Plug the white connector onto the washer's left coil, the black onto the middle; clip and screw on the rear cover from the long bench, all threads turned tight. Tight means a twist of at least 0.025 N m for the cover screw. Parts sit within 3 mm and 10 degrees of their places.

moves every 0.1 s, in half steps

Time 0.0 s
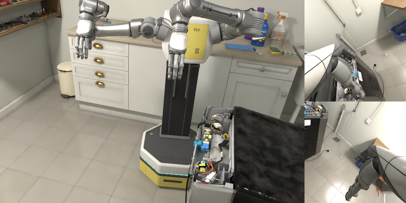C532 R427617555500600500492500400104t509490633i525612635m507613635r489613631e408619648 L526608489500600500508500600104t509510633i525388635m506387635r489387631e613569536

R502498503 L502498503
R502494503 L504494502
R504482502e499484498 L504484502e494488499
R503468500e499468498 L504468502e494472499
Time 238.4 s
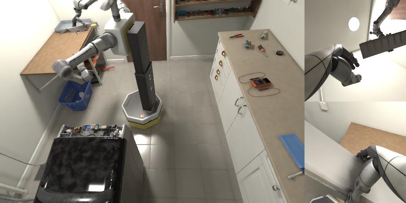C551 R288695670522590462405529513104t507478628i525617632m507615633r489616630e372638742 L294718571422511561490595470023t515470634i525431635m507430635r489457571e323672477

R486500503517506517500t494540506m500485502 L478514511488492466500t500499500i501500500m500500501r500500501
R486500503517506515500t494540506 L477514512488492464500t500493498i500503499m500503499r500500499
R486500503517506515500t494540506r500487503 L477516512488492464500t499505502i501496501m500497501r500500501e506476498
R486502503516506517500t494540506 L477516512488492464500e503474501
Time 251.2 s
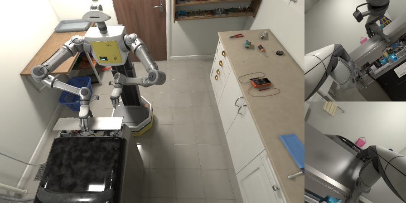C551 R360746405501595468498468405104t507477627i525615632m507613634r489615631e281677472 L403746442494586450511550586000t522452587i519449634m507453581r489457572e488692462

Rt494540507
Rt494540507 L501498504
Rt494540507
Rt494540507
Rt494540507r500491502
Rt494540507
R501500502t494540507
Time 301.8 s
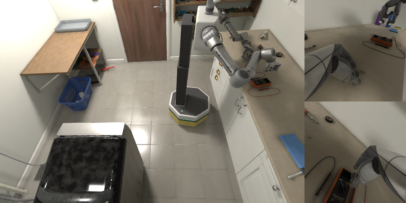C551 R720745514500600500599500513004t517536622i519565624m507547580r489543571e627701453 L711774595461574445419500558004t517464622i518434624m507453580r489456571e675723718

L488506481500504500500
L487506477500506500500
L487508477500506500500
L488508481500504500500
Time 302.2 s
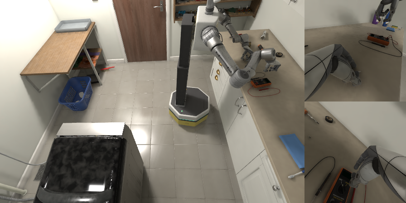C551 R720745514500600500599500513004t517536622i519565624m507547580r489543571e627701453 L709776591459574446421500561004t517464622i518434624m507453580r489456571e677725715

L491508488
L494508496
L498508501
L499506503
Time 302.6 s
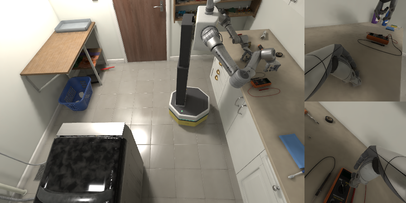C551 R720745514500600500599500513004t517536622i519565624m507547580r489543571e627701453 L709777590458574447421500561004t517464622i518434624m507453580r489456571e677726714

hold
hold
L499500503
L499496503r500501501
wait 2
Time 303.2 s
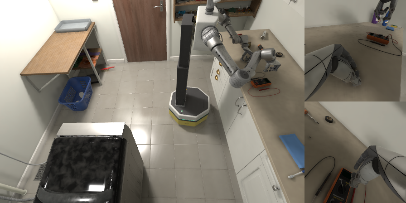C551 R720745514500600500599500513004t517536622i519565624m507547580r489543571e627701453 L709777590458574447421500561004t517464622i518434624m507453580r489457572e677726714

hold
Lt500497500i500504500
Lt501495500i501505500r500499499
Li501505500
Lt501495500i501505500
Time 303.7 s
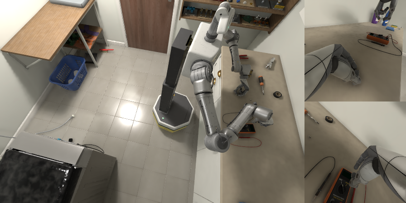C564 R696741326500600500600500494004t517536622i519565624m507547580r489543571e592696285 L699772403449574456434500575000t518460622i519438624m507453580r489456571e691722531

Lt501495500i500505500
Lt501495500i500505500
Lt500498499i500502498m500500499
Lm500500497r500500498
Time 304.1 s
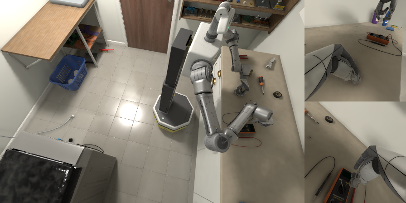C564 R696741326500600500600500494004t517536622i519565624m507547580r489543571e592696285 L699772403449574455434500575000t518458623i519441625m507453580r489456571e691721531

Lt500498498r500500497
Lm500500497r500500497
Lm500500497r500500498
hold
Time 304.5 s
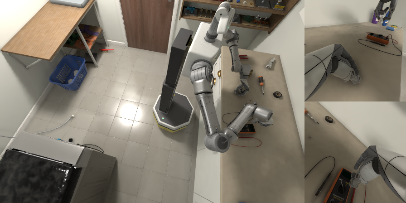C564 R696741326500600500600500494004t517536622i519565624m507547580r489543571e592696285 L699772403449574456434500575000t518458622i519440623m507453576r489456568e691722531

L498496501
L498494501
L498490501
L498482501
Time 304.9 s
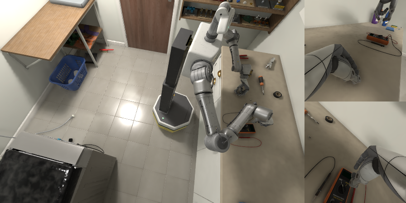C564 R696741326500600500600500494004t517536622i519565624m507547580r489543571e592696285 L699771403449574456434500575000t518458622i519440623m507453575r489456567e691721531

L498472501
L498468501
L498472501
L498480501
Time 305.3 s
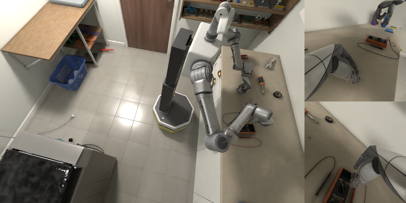C564 R696741326500600500600500494004t517536622i519565624m507547580r489543571e592696285 L699766403449574456434500575000t518458622i519440623m507453575r489456567e693719532

hold
hold
hold
hold
R504504514504502500500 L499492503501504494500
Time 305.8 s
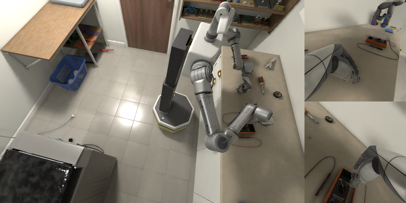C564 R696741326500600500600500494004t517536622i519565624m507547580r489543571e592696285 L699765403449574456434500576000t518458622i519440623m507453575r489456567e693718532

R514512529512504497500 L502484503501508490500
R525524550521508496500 L505474504501512483500e522466500
R535534568529510493500 L506464506501514476500e524460501
R542542580533512493500 L508458509501518468500
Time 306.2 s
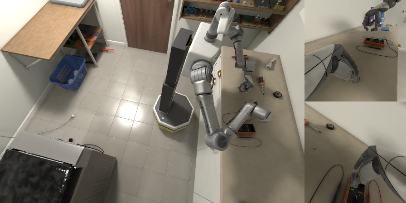C564 R702747338503598517599499488004t517536622i519565624m507547580r489543571e597705288 L700760404457581461442508581000t518458622i519440623m507453575r489456567e696712532

R543544584535514492500 L508456512503520467500
R544544586535514492500 L508456509503520467500
R543544584535514492500 L505458508501520468500
R541544583535512492500 L508464509501520468500
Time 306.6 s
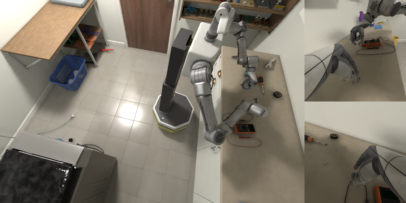C564 R712756357511591541598499478004t517536622i519565624m507547580r489543571e603722299 L703751406473590467458519589000t518458622i519440623m507453575r489456567e700703533

R540544581534512490500 L508470509503520467500
R540544581534514490500 L508482509504520469500
R539544579532514491500e513572580 L508490509504520469500
R533538569525510494500 L510496508504520469500
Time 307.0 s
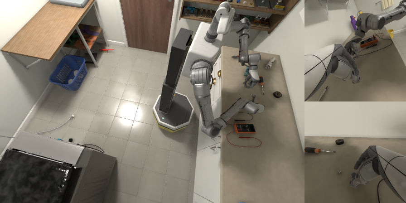C564 R721765375520578560595500469004t517536622i519565624m507547580r489543571e606739315 L706748408490596473477525594000t518458622i519440623m507453575r489456567e703696534

R523532554517506496500 L508498509504520469500
R512520533509504496500 L508498509504520469500
R504510517 L508498509504520469500
L509498506504520469500
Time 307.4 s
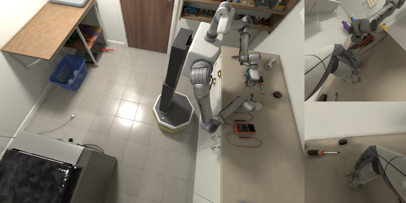C564 R724769382522574564594500467004t517536622i519565624m507547580r489543571e607745324 L709748410508597475497525597000t518458622i519440623m507453575r489456567e704692534

L507500507504518469500
L510498508505518468500
L508500509505520468500
L508500509507520470500
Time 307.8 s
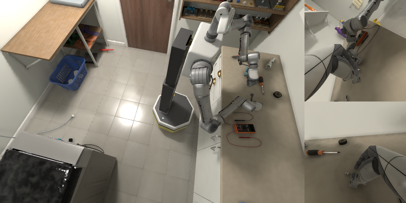C564 R724769381522574564594500467004t517536622i519565624m507547580r489543571e607745324 L713748412527593476516520597000t518458622i519440623m507453575r489456567e704690534

L510500508507520470500
L510500508507520470500
L510500508507520470500
L508500509505520468500
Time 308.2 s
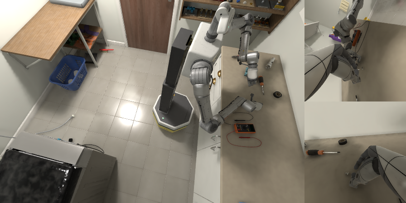C564 R724769381522574564594500467004t517536622i519565624m507547580r489543571e607745324 L716748414544586475533510594000t518458622i519440623m507453575r489456567e705687534

L510500508507520467500
L509500506508520468500
L509500506508520471500
L508502509508520471500
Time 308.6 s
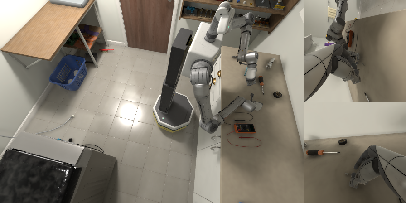C564 R724769381522574564594500467004t517536622i519565624m507547580r489543571e607745324 L719748416559576472548496588000t518458622i519440623m507453575r489456567e705685535

L510502508508520468500
L510502508508520468500
L510502508508520468500
L510500508508520468500
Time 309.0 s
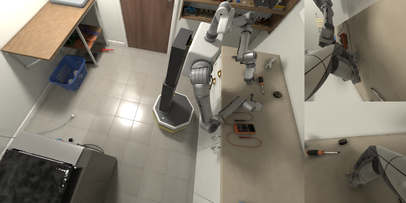C564 R724769381522574564594500467004t517536622i519565624m507547580r489543571e607745324 L722748417570563467557478579000t518458622i519440623m507453575r489456567e705684535

L510500508509520470500
L510502508509520470500
L509502506509520470500
L509502506509520470500
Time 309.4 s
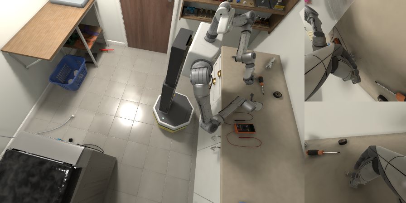C564 R724769381522574564594500467004t517536622i519565624m507547580r489543571e607745324 L725748419577549459561460568000t518458622i519440623m507453575r489456567e705682536

L510500508509520470500
L510500508511520469500
L510500508511520469500
L510500508510520472500
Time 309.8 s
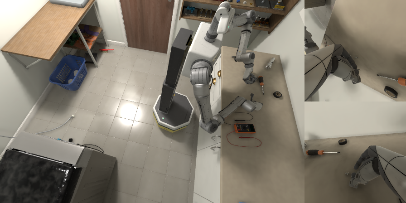C564 R724769381522574564594500467004t517536622i519565624m507547580r489543571e607745324 L728748420580535451559442555000t518458622i519440623m507453575r489456567e705681536

L509496506510520472500
L509492506512520471500
L509490506512520471500e507474496
L509488506512520471500
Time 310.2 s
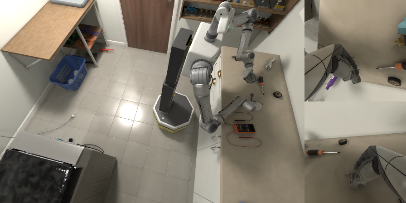C564 R724769381522574564594500467004t517536622i519565624m507547580r489543571e607745324 L730746421578522441552425541000t518458622i519440623m507453575r489456567e705677536

L509488506512518471500
L509488506511518469500
L510488508512520471500
L512488507514520470500
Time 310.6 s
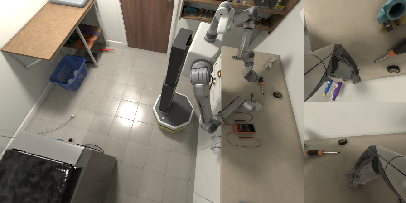C564 R724769382522574564594500467004t517536622i519565624m507547580r489543571e607745324 L733744422572512432540412527000t518458622i519440623m507453575r489456567e705673536

L509488506514520470500
L508488505512520471500
L508488505513520472500
L509488506515518471500
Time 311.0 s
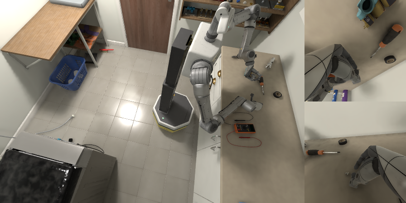C564 R724769381522574564594500467004t517536622i519565624m507547580r489543571e607745324 L734742423563504422523404513000t518458622i519440623m507453575r489456567e705670536

L509488506514518470500
L508488505513518472500
L506488506513518475500
L505492504510514479500
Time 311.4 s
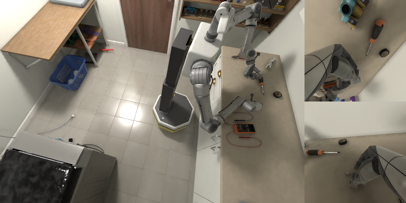C564 R724769381522574564594500467004t517536622i519565624m507547580r489543571e607745324 L736739424553501415504400502000t518458622i519440623m507453575r489456567e705666537

L503492501506508487500
L500496500503504493500
hold
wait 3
L496498498
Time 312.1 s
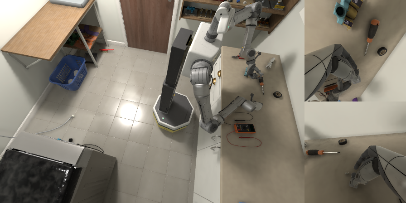C564 R724769382522574564594500467004t517536622i519565624m507547580r489543571e607745324 L737739425551500414500400500000t518458622i519440623m507453575r489456567e705665537

L495498496
R498498497
hold
hold
